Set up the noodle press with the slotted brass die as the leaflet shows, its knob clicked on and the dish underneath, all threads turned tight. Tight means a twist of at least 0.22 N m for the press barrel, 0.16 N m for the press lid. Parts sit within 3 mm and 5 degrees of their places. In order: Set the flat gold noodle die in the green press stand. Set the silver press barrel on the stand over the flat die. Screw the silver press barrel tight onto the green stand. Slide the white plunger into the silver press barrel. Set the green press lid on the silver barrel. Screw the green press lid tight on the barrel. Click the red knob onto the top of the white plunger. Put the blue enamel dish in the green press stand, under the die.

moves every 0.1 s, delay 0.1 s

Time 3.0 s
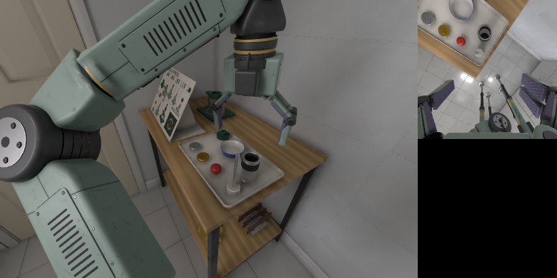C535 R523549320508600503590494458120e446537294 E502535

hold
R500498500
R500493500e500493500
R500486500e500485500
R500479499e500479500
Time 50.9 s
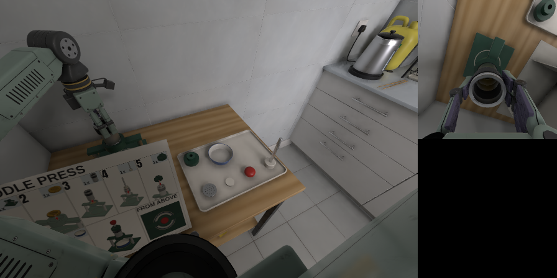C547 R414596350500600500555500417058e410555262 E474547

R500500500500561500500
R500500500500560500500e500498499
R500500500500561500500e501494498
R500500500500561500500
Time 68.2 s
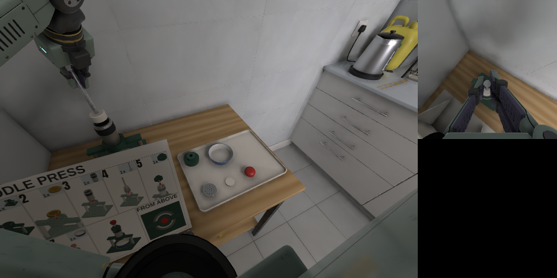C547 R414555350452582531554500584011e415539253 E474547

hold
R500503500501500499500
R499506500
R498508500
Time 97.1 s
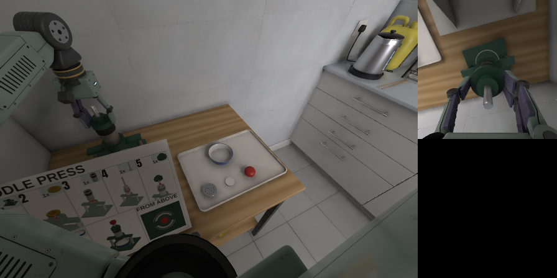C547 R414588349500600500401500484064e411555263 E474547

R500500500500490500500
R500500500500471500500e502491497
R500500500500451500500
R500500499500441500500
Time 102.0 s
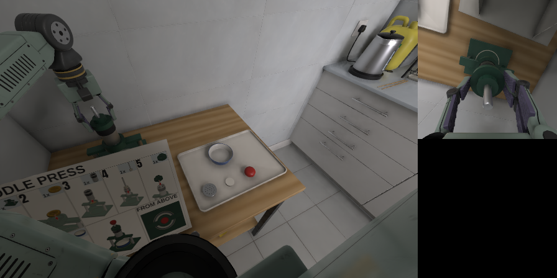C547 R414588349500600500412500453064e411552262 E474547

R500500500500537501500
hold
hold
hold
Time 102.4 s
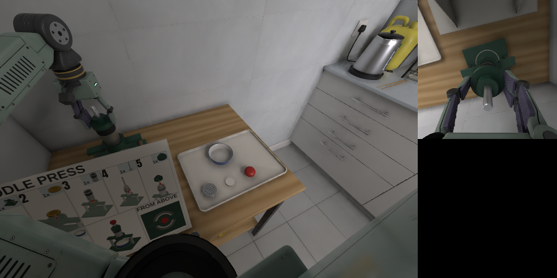C547 R414588349500600500402500482064e411554262 E474547

R500500500500502500512
hold
hold
hold
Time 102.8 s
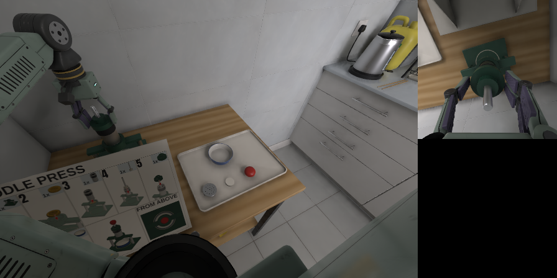C547 R414588349500600500401500484076e411554262 E474547

hold
hold
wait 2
R500491500500496500490
R500479500500492500500
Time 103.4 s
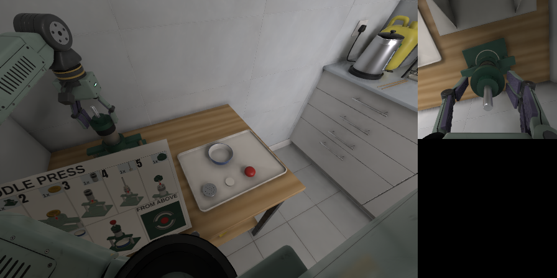C547 R414587349500600500402500482075e411553263 E474547

R500465500500492500500
R502457500500494500500
R512457500503498501500
R524465499507499503500
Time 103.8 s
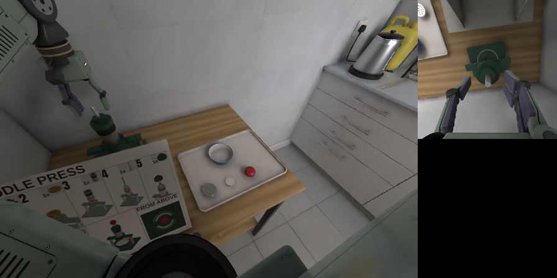C547 R416571349500600502404500473066e415544264 E474547

R539481498511489503500
R549496497515477501500e498491473
R553504497517471498500e498492471
R554508497517468495500e496501481
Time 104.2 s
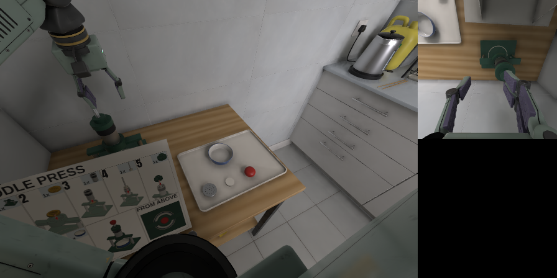C547 R435566348493597521414505448066e415540255 E474547

R554511497516466491500e494510491
R552513497516465488500e493517502
R553515496515463486500e495512503
R552516496514464483500e498508508
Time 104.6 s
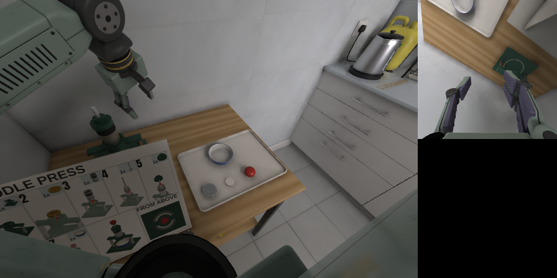C547 R458572347491591540454531417066e413544253 E474547

R553518495514463481500e499507514
R552519494512463479500e501504518
R551521493510463477500e503507527
R549521493509465477500e506502530
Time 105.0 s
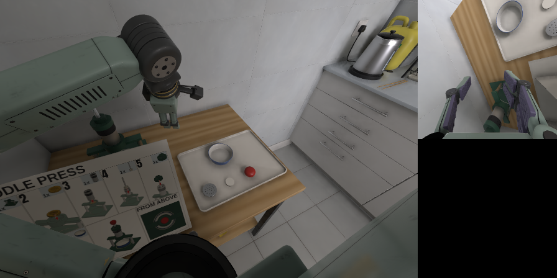C547 R480579344491585551514552416066e413545261 E474547

R549523492507465476500e509505538
R548524490506466476500e514503542
R548525489504467477500e519502546
R547524489503469478500e525505552
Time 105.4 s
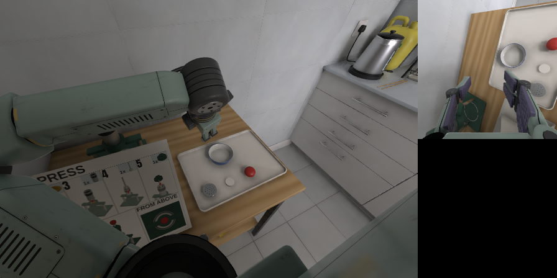C547 R501590340493583555568545442066e420546279 E474547

R548526487502469479500e531502553
R546527487500471480500
R545528487499472482500e542496546
R543528487499474483500e545514550
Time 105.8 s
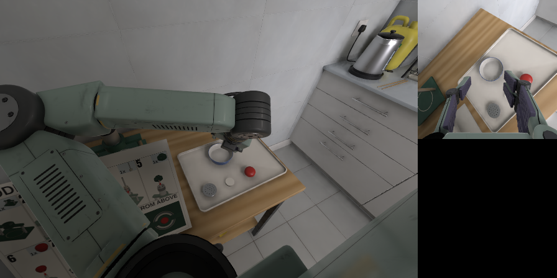C547 R521601335493584554595521479066e435545301 E474547

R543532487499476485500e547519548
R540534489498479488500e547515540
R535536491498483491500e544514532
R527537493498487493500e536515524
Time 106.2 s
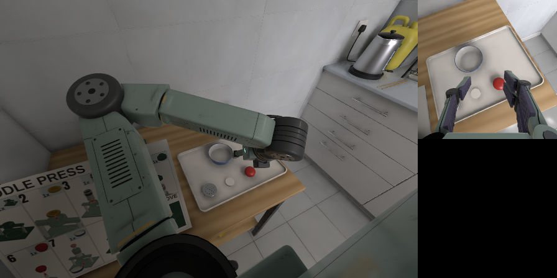C547 R538616331492586550599504510066e455552319 E474547

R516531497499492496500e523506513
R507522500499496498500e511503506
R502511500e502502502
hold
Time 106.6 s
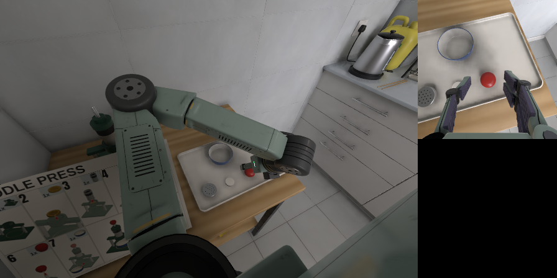C547 R543626330491587548598501518066e463555323 E474547

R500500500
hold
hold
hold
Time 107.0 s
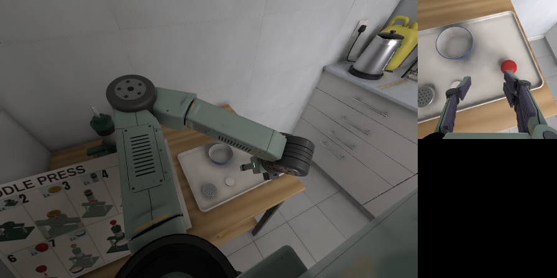C547 R543626330491587548598501518066e462555323 E474547

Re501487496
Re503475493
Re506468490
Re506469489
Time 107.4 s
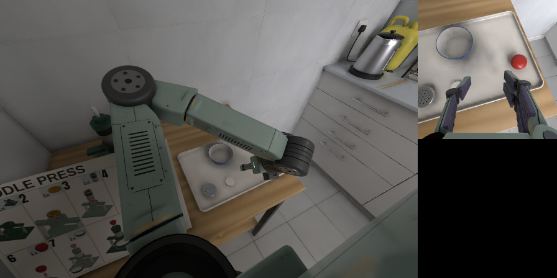C547 R543626330491587548598500517066e464546320 E474547

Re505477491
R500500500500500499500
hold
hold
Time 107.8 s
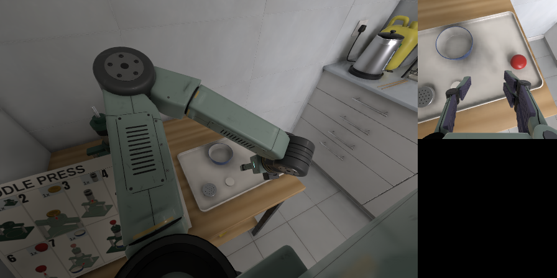C547 R543626330492587548598500518066e465540318 E474547

hold
R505495504500505498500e491509501
R511491509500511496500e481523503
R519493517502521494500e472539504
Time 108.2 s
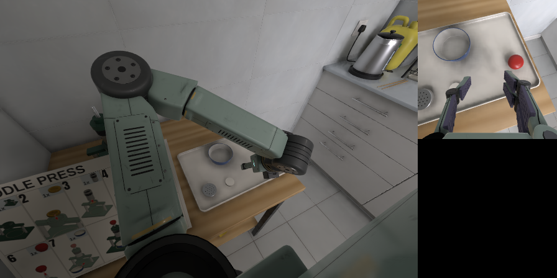C547 R545624332498588548599497510066e461545318 E474547

R526498523504530494500e471538501
R528500526507533498500
R527501525509531502500
R521505519507521503500
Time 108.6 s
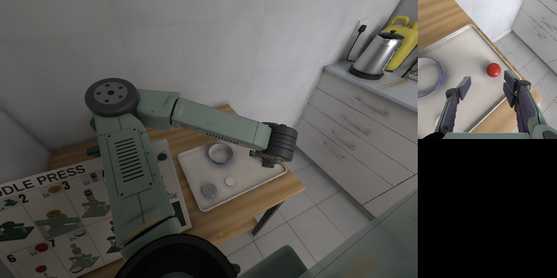C547 R556624342522583551594496466066e454555319 E474547

R513508512505511503500
R506506506503505502500
R502502502501502500500
hold
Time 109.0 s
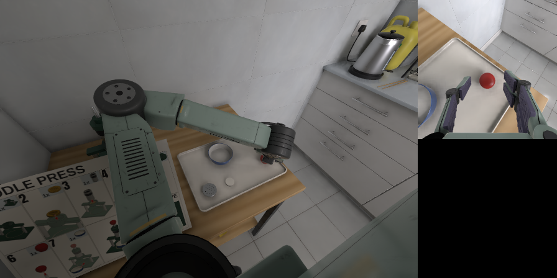C547 R560626345525582552590500456066e456556320 E474547

hold
hold
Re504486497
Re507473494
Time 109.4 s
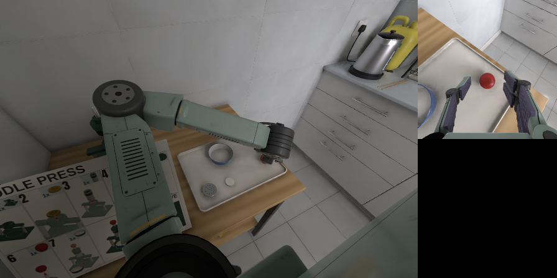C547 R560626345525582552590500456066e456554320 E474547

Re509469493
Re510471492
Re508478493
hold
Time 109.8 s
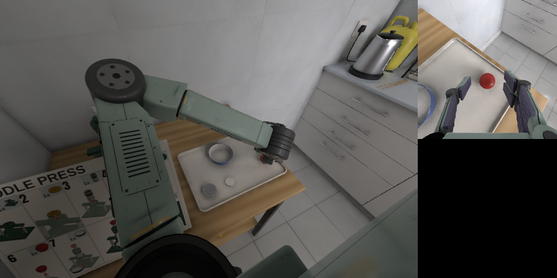C547 R560626345525582552590500456066e460543317 E474547

hold
hold
R501508501500500500492e499515507
R502516503e498530512
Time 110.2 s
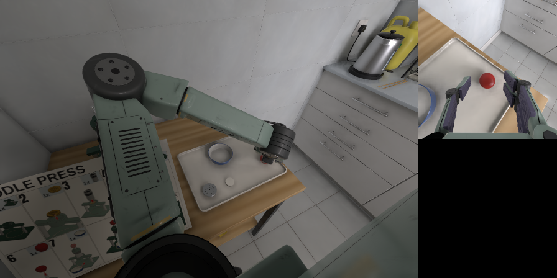C547 R560627346525582552590500456066e460545318 E474547

R502521504e497537513
R502520504e497536511
R501515502e499524507
R501511502
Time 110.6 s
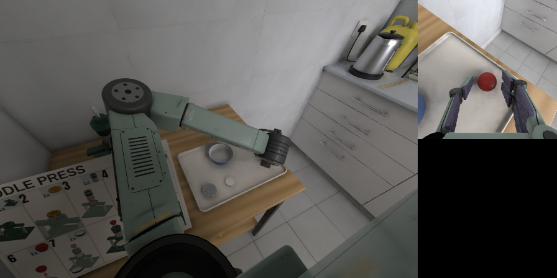C547 R561636347525582551590500456058e459558322 E474547

R500505501
R500502500
hold
hold
R500500500500500500460
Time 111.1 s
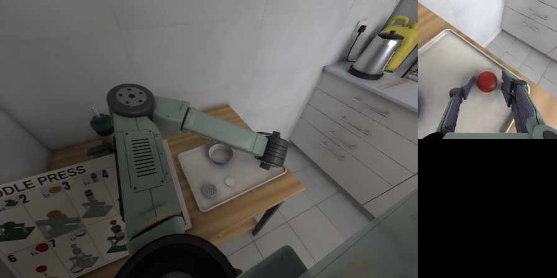C547 R561637347525582552590500456058e459560323 E474547

R500500500500500500460
R500500500500500500460
R500500500500500500460
R500500500500500500460
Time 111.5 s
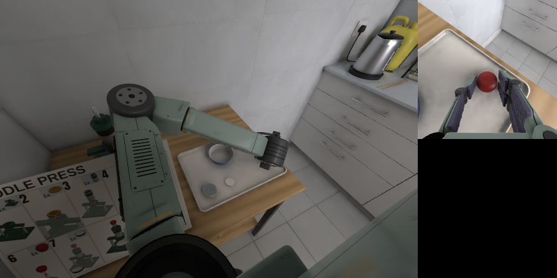C547 R561637347525582552590500456041e459560323 E474547

R500500500500500500490
R500500500500500500490
R500500500500500500490
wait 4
R499490500
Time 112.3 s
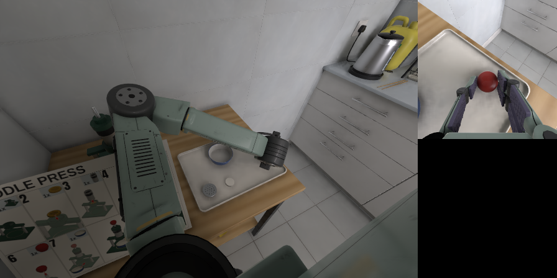C547 R561637347525582552590500456041e459560323 E474547

R496479500499498500500
R485469500497493500500
R472464500495486500500
R461464501493481501500e475492483
